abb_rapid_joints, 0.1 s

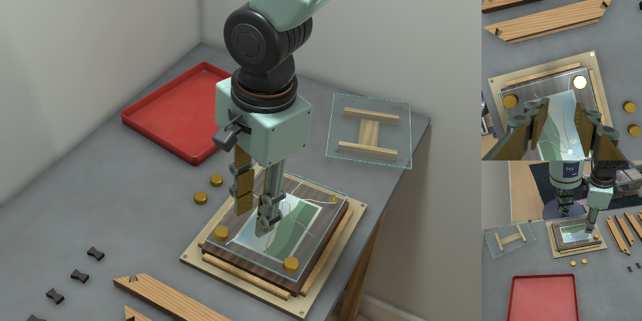R joints 6 41 113 0 26 107, 741 -75 102, 2 0 -100, 92 -39 2, 44. Torso joints 168. Camera 456 507 808, 35 -65 -68, -87 -49 2
MoveAbsJ [5.9,40.6,112.6,-0.3,25.9,107.3], vmax, fine, tool0;
g_MoveTo 44.4;
Set_torso [167.8];

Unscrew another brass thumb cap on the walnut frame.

MoveAbsJ [5.1,38.9,117.7,0.5,23.5,126.4], vmax, fine, tool0;
